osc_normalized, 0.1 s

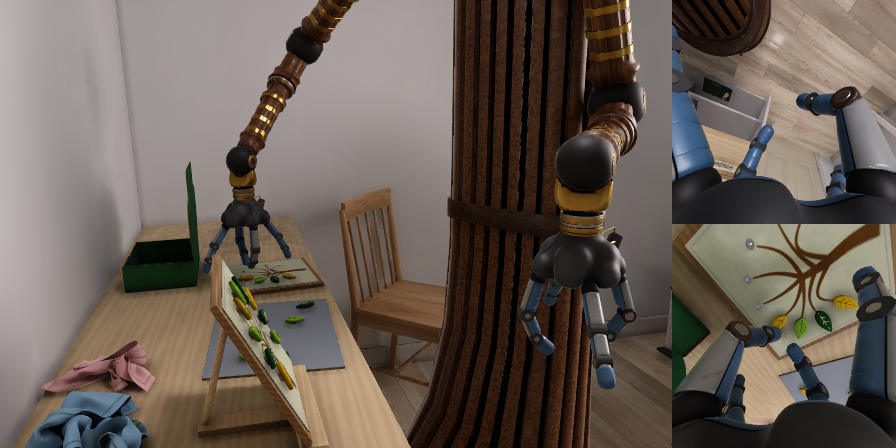R 363 -546 77, 0 0 -100, 14 99 0, 19, tips 0 -19 178, 120 0 175, 0 19 177, -120 0 176. L 302 395 144, 0 0 -100, -73 68 0, 56, tips 0 38 179, 146 0 157, 0 -38 179, -146 0 158. Base. Camera 1084 837 545, -58 -78 -23, -80 60 -3

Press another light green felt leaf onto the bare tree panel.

[-0.011, 0.163, 0.047, 0.000, 0.000, 0.000, 0.77, 0.000, -0.007, 0.002, 0.018, 0.000, -0.012, 0.000, 0.000, 0.000, -0.018, 0.000, -0.016, 0.000, 0.000, 0.000, 0.000, 0.000, 0.000, 0.43, 0.000, 0.000, 0.000, 0.000, 0.000, 0.000, 0.000, 0.000, 0.000, 0.000, 0.000, 0.000, 0.000, 0.000, 0.000]
